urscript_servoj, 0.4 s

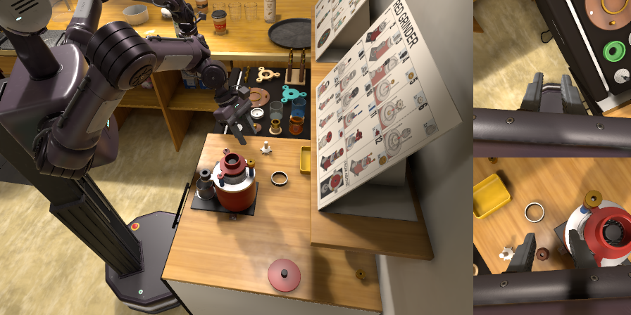R joints 139 9 -134 102 -71 20 42, 527 -163 223, 28 -40 -87, -81 -58 0, 43. L joints 143 59 -141 106 -76 14 -22, 488 371 196, 15 8 -99, 50 -87 1, 23. Torso joints 772. Base. Camera 356 -767 856, 14 64 -76, 95 -29 -7
servoj([2.4191, 0.1516, -2.3474, 1.7877, -1.2393, 0.3481, 0.7336]) # right
rq_move(156) # right
servoj([2.4957, 1.0215, -2.4582, 1.8427, -1.3318, 0.2430, -0.3774]) # left
rq_move(202) # left
set_torso([0.772])
set_base([0.000, 0.000, 0.0000])

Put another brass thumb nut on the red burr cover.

servoj([2.3248, 0.1335, -2.3551, 1.8604, -1.1366, -0.0893, 0.5115]) # right
servoj([2.4919, 1.0164, -2.4566, 1.8407, -1.3300, 0.2445, -0.3747]) # left
set_base([0.000, 0.000, 0.0004])
